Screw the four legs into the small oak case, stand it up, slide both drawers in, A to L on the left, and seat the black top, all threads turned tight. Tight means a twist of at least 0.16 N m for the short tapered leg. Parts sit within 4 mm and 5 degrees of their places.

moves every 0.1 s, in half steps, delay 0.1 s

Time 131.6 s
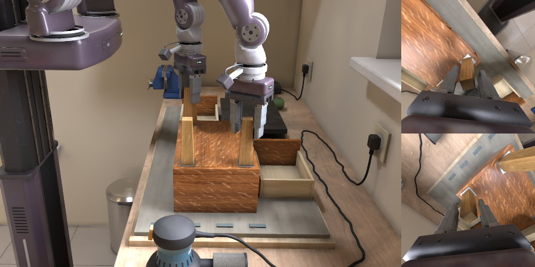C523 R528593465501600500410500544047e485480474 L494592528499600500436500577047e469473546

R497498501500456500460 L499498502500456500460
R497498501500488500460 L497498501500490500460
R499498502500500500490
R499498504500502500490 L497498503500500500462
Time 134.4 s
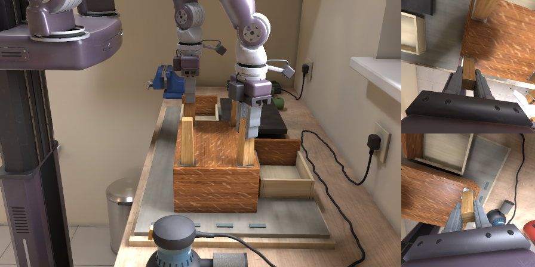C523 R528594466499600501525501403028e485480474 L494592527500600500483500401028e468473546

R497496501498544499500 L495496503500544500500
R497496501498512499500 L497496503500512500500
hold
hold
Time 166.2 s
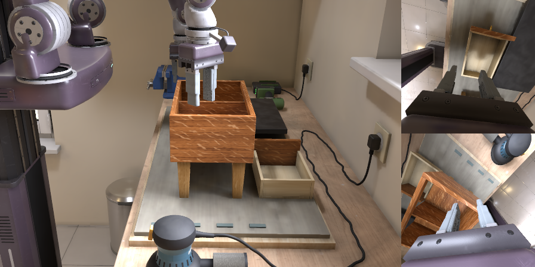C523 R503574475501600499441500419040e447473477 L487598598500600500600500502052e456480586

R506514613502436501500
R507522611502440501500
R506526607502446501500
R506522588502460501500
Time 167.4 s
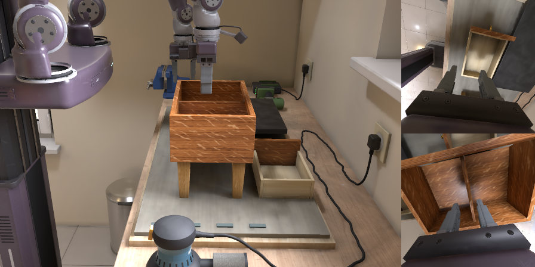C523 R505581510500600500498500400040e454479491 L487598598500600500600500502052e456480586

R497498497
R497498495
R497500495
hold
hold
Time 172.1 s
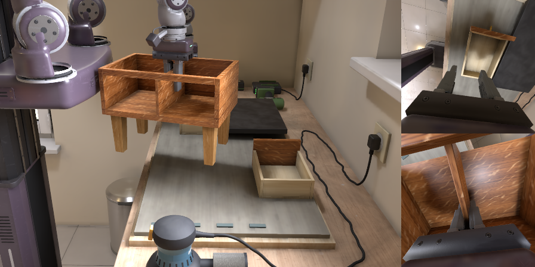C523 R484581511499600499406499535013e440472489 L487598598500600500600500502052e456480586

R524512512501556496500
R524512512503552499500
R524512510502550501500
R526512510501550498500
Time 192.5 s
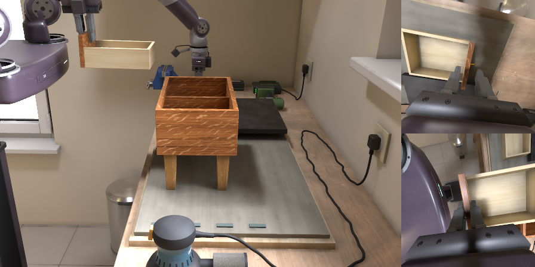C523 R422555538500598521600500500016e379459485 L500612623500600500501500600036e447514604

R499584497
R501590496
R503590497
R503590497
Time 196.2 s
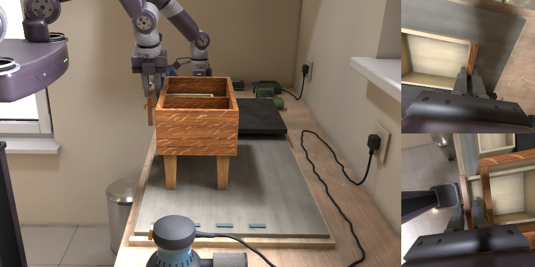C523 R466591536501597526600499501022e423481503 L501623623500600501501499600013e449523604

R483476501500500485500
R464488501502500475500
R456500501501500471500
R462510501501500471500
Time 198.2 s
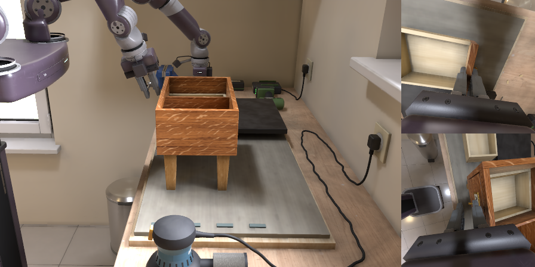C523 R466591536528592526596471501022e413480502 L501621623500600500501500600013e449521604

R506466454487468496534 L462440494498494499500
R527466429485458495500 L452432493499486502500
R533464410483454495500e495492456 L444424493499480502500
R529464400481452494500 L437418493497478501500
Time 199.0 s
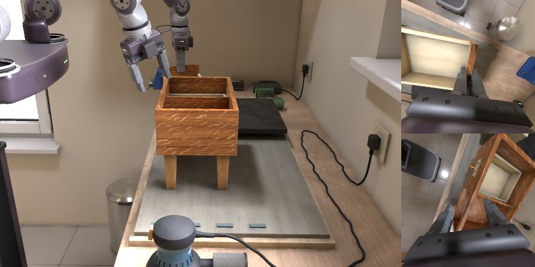C523 R472575507521595521576470558070e409472488 L481592621501600500480500598013e433489601

R504482388480442496500 L438418491497472501500
R498484388480440496500 L436420484497472501500
R493488389482438496500 L434424475497470501500
R489494388482438498500 L434430462497470501500
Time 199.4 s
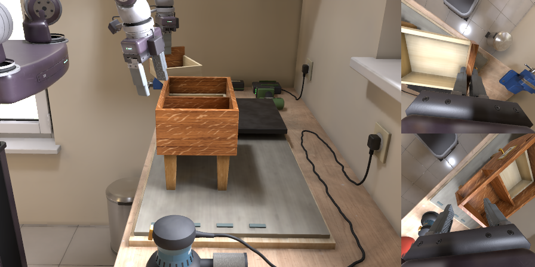C523 R473571481516597517538479590070e409472478 L466574619500600500458500591013e415472595

R485498388482438498500 L436438450497470501500
R478504390484438499500 L441450435499470502500
R466514395485438500500 L447460422498470499500
R455526402487438502500 L452472413498470499500
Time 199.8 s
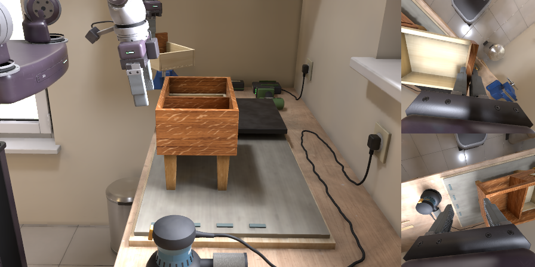C523 R471571461511599512498488599070e410473472 L454563609500600501441499580013e403465588

R444536411487438502500 L456484408497470501500
R436546423487440502500 L461492406496470501500
R430554436489442503500 L465496405496470501500
R425558447489444503500 L465498405496470501500
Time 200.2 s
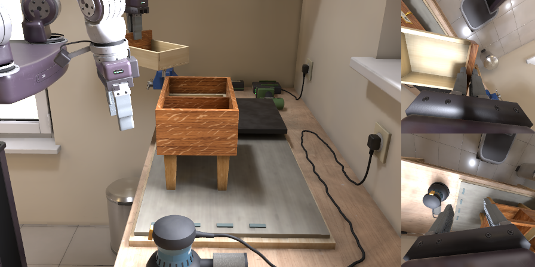C523 R460579442506599508455495589070e410476464 L445560590500600501424499565013e391461580

R422562454491446503500 L465498405496470499500
R421564458491448503500 L466498403496470499500
R423562459492450504500 L466498403496472501500
R437550467494456505500 L466498403496472501500
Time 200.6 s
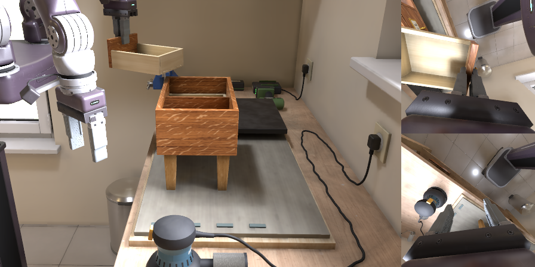C523 R442593430502600503421500561070e408482456 L437560568500600501410499544013e384460577

R455536477494464505500 L466500403496472499500
R475518488495480503500 L466500403496474499500
Re495508503 L465500405496474501500
L467500406496474499500
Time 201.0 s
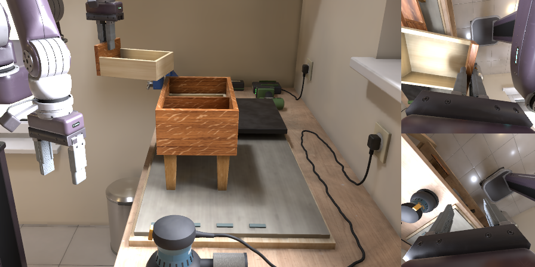C523 R435600426500600501410499543070e407484453 L431561550500600501404500527013e384460575

L467504406498476499500
L471512405498478499500
L475524406496480499500
L480538410496484499500
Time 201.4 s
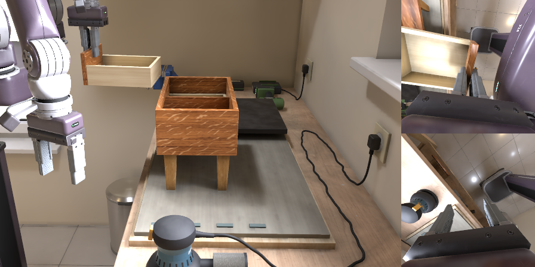C523 R434600426500600500410500543070e406485454 L424563530500600502400500509013e388462568

L485548415498490499500
L491560424498494499500
L496570432496498499500
L503578444
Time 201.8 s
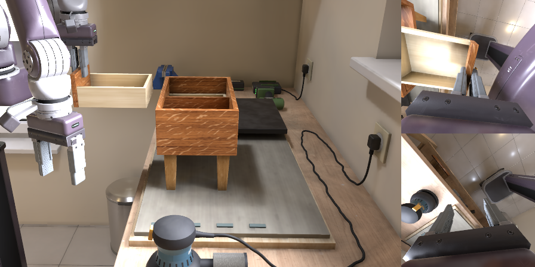C523 R434600426499600500410500543070e406485454 L421573512499600501400499500013e395468553

L506580454
L507570464
L506552475
L504528487
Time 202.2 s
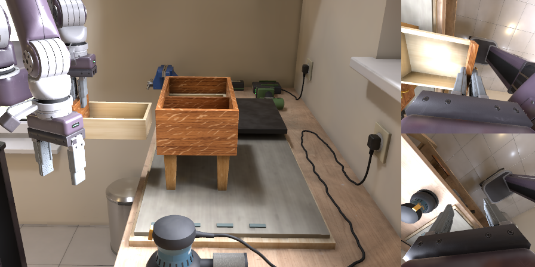C523 R435600426499600500410500543070e406485454 L422589501499600500400499500013e401479539

hold
hold
hold
hold
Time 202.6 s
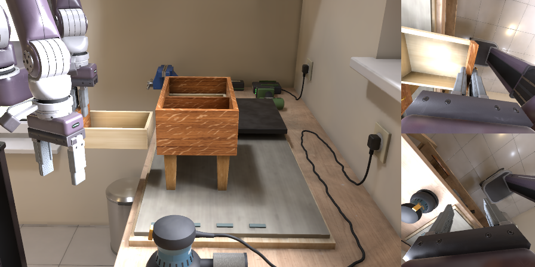C523 R434600426499600500410499543070e406485454 L423593499499600500400499500013e402482536

hold
R499498504 L501496504501500496500
hold
R498498506
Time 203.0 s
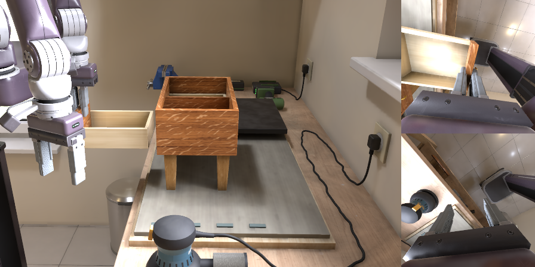C523 R435600426499600500410499543070e406485454 L423593499500600500400500500013e402482536

hold
hold
L514488502
L527482502500500500500
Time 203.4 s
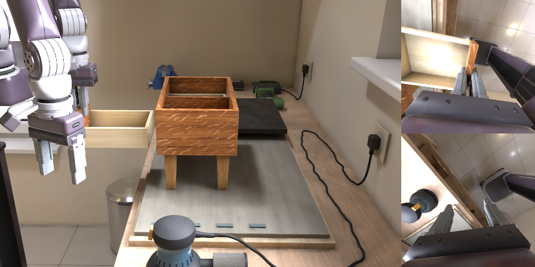C523 R434600426499600500410499543070e406485455 L424593500500600500400500500013e403481536

L533484502
R499498502 L531492501
L531496501
L535498503
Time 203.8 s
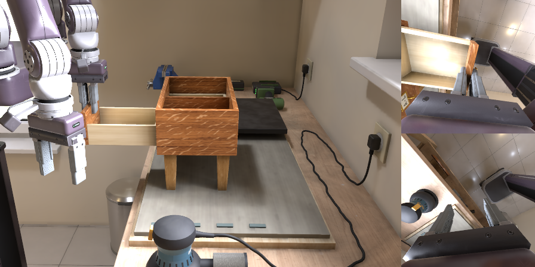C523 R435600426499600500410499543070e406485454 L431591500499600501400499500013e405482537

L550498501
L569500501
L583500503
L587500502
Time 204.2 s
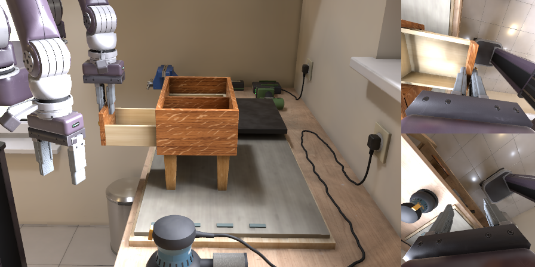C523 R435600426500600500410500543070e406485454 L445591499499600501400499500013e414486536

L585500502
L579500502
L565498502
L547498502
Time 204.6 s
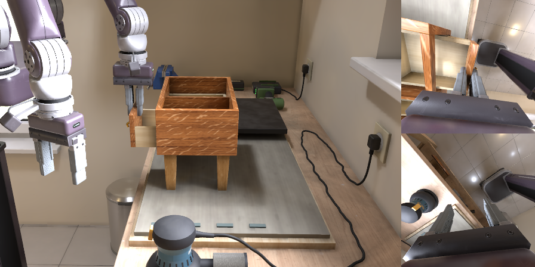C523 R435600426499600500410499543070e406485454 L461592499499600501400499500013e421491536

L527498502
hold
hold
hold
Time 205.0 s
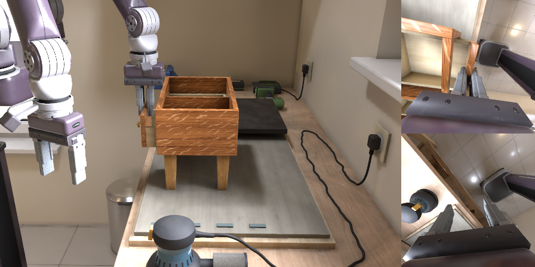C523 R435600426499600500410499543070e406485455 L466592499499600501400499500013e425494536

L497498501500500500510
L497498501500500500509
hold
hold
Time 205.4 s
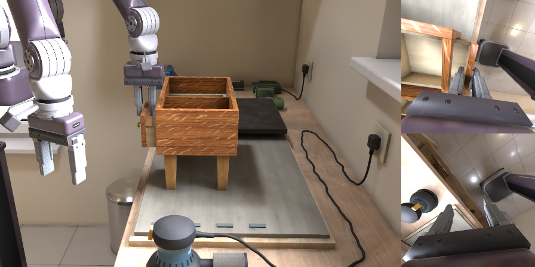C523 R435600426499600500410499543070e406485454 L466592499500600501400500500022e425494536

L497492503
L499478504
L497468503499500497500
L493464502500500494500
L483472501500500487500
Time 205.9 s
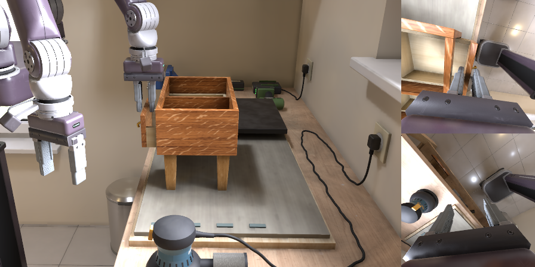C523 R435600426499600500410499543070e406485454 L466588499500600500400500500022e424491537

L468484501501500477500
L460498502501500471500
L461510503501500471500
L472520502499500477500
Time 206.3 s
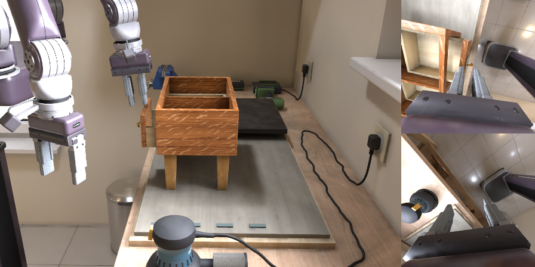C523 R435600426499600500410499543070e406485454 L461585499515599501401515500022e415485538

L487528502500500487500
L510524503500500494500
L535512503
L547502502
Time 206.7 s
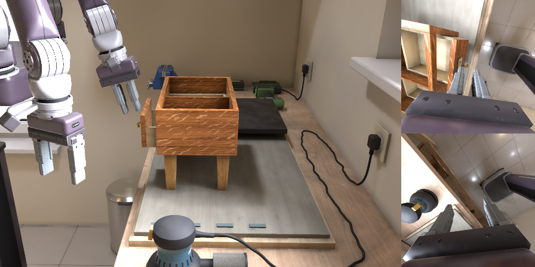C523 R434600426499600500410499543070e406485454 L458590499527596501404527500022e412486536

L549498503
L543498503
L529498503
L514498502
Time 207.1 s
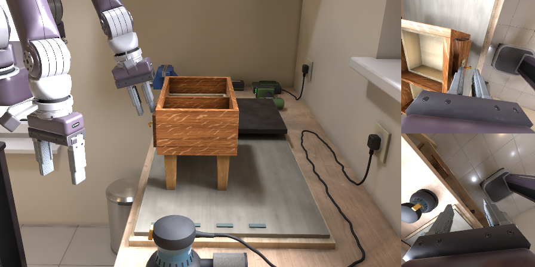C523 R434600426500600500410500543070e406485454 L468591499527596501404527500022e417489536

hold
hold
hold
hold
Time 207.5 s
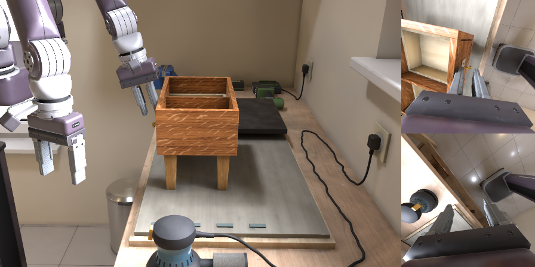C523 R434600426500600500410499543070e406485454 L470591499527596501404527500022e418490536

R509512505505484497500 L489498503
R519530506512468495500 L476496503
R526544504515460492500 L462478501
R530552505516458488500 L458462501502504501540
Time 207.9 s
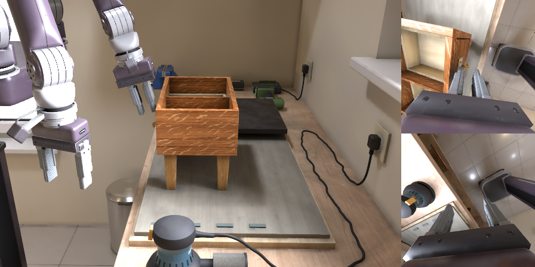C523 R437605427501600506404499529070e409487452 L467590500527596501404527500022e417489536

R525544506514460488500 L468472509505518504540
R517530505511464487500 L482492517510534507540
R509514505507478492500 L490506526515544511515
L488510530517550514500
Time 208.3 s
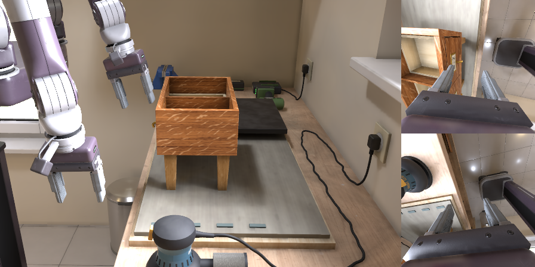C523 R443614427506598517400506501070e413497445 L461586502523597502405522523070e414484539

L487514536517552518500
R497498503 L483514541519554521500
L482514545516556524500
L481516546515558526500
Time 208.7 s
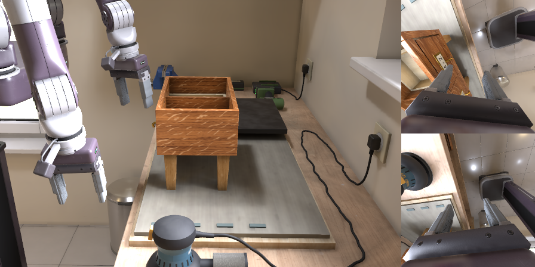C523 R443614427506598517400506501070e413498445 L459589509512599507417506556070e416484540

L482516545512562527500
L484514545508562528500
L484514545504562526500
L482514545500564525500
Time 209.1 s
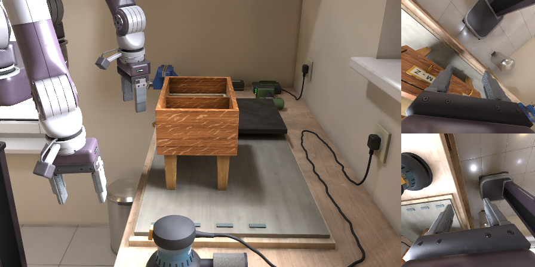C523 R443614427506598517400506501070e413498445 L455593518496599512451487586070e421486541

L482514543495564523500
L484514543491564520500
L485514541488564517500
L487514542485564514500
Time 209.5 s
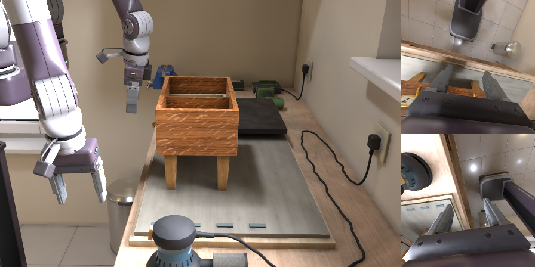C523 R443614427506598517400506501070e413498445 L452596528485598512504488599070e425487546

L487516542483564514500
L487516542482564511500
L485514541482564511500
L485514541482562511500
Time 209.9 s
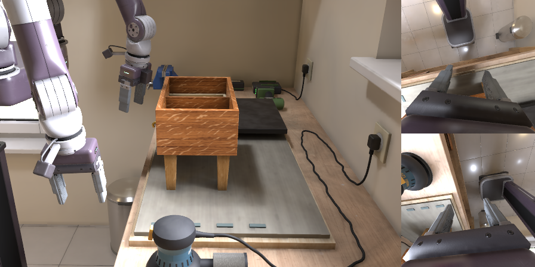C523 R443614427506598517400506501070e413498445 L449600537480598507550504587070e427487551

L487514540481560509500
L487514540479558506500
L487514542479556506500
L491514543479556506500
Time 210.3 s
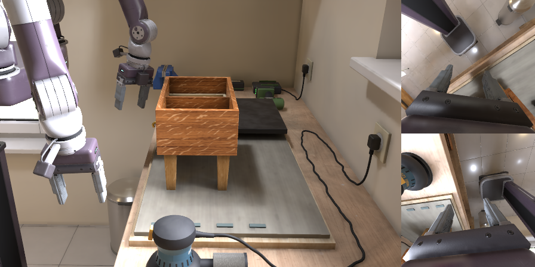C523 R443614427506598517400506501070e413498445 L447603544477597502578517560070e429488555

L492514544479552506500
L495512542480550504500
L499512542479548500500
L503512543478544497500
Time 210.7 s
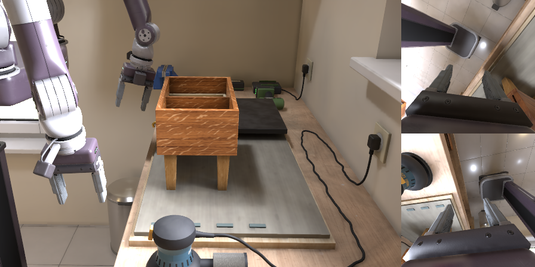C523 R443614427506598517400506501070e413498445 L446606553472596496593528523070e432490562

L506512542482532492500
L510512541487520488500
L516510543490510484500
L520508542491502481500
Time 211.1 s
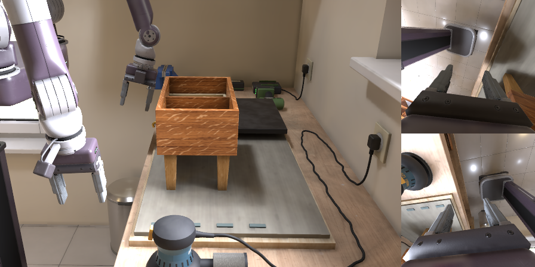C523 R443614427506598517400506501070e413498445 L449609562479597488598522499070e433491572

L523506541494500479500
L526506538496500480500
L526504536496500478500
L525504533498498479500
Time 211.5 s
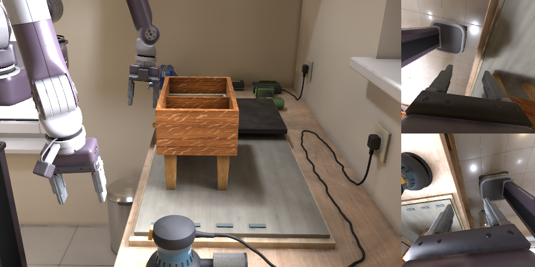C523 R443614427506598517400506501070e413498445 L455611570493598484600506499070e431491579

L525502527500498481500
L521502521498500485500
L514500517499500489500
L510498514501500492500
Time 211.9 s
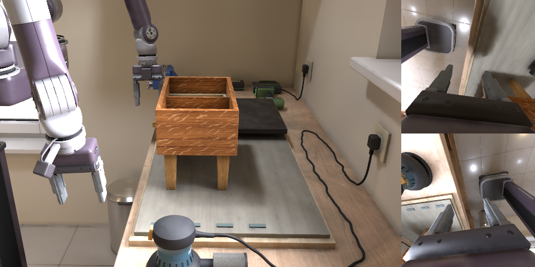C523 R443614427506598517400506501070e413498445 L459612574504598483600496499070e429492582

hold
hold
hold
R497494501 L497496501
R497482501e497484501 L497482501e504484499
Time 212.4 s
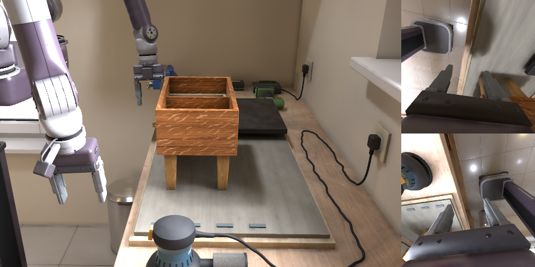C523 R443614428506598517400506501070e413497445 L460612575506598483600493499070e428492583

R497464501e497468501 L497466501e504466499
R497450501e497454501 L497452501e502454501
R497444501e497448503 L497446501e498450499
R497446501e499450502 L499446502e498450499
